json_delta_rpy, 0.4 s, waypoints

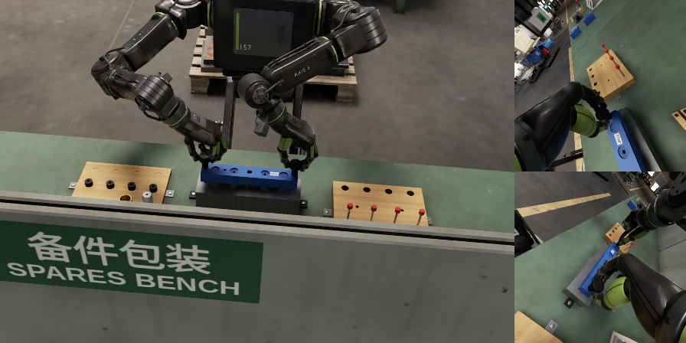R 505 -104 943, 0 0 -100, -18 98 0, 22, tips 15 27 124, 24 65 126, 6 64 125, -10 40 66, -22 39 59. L 503 115 941, -1 0 -100, 4 -100 0, 20, tips 15 -29 124, 24 -64 126, 5 -64 125, -10 -41 60, -21 -40 55. Base. Camera 1545 74 1869, -73 -3 -68, -8 100 4

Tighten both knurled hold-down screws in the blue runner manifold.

{"right": {"position": {"x": -2.0, "y": -0.2, "z": 0.0}, "rotation": {"roll": 0.3, "pitch": 0.0, "yaw": -41.0}, "grip": 0.05, "thumb": {"thumb_x": 2.5, "thumb_y": 24.4, "thumb_z": -7.2}, "index": {"index_x": -1.3, "index_y": -10.5, "index_z": -4.0}, "middle": {"middle_x": -1.0, "middle_y": -11.7, "middle_z": -5.0}, "ring": {"ring_x": 0.1, "ring_y": -0.1, "ring_z": -5.3}, "little": {"little_x": 1.5, "little_y": 0.1, "little_z": -4.2}}, "left": {"position": {"x": -0.6, "y": -1.6, "z": 1.6}, "rotation": {"roll": 0.0, "pitch": -0.3, "yaw": -40.9}, "grip": 0.06, "thumb": {"thumb_x": 1.1, "thumb_y": -15.7, "thumb_z": -5.0}, "index": {"index_x": -1.7, "index_y": 10.2, "index_z": -3.0}, "middle": {"middle_x": 0.0, "middle_y": 7.1, "middle_z": -3.0}, "ring": {"ring_x": 0.0, "ring_y": -1.3, "ring_z": -3.5}, "little": {"little_x": 0.1, "little_y": -0.3, "little_z": -2.5}}, "base": {"forward": 0.2, "left": 0.1, "turn_left": 0.0}}
